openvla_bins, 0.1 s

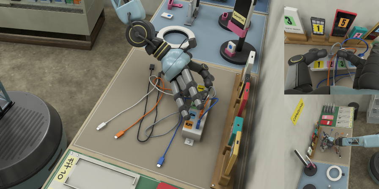R 208 -12 896, 76 65 1, -45 54 -71, 27, tips 0 -25 158, 30 124 158, 0 26 160, -30 124 157. Camera 721, -1 -68 -73

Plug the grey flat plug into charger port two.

128 128 128 128 128 128 43 128 128 128 128 128 128 128 128 128 128 128 128
